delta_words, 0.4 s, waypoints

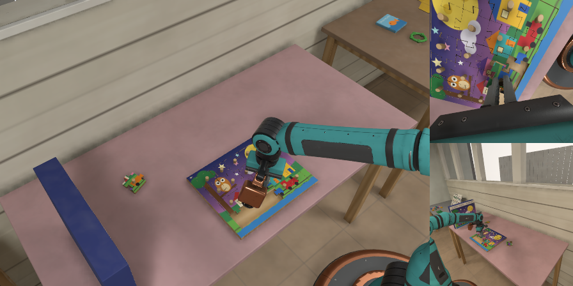R 155 1027 723, 0 100 0, 95 1 -32, 10. Camera 1099, 0 76 66, 100 0 0

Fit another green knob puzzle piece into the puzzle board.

R right 32 down 30 near 14 ccw 3 close 10
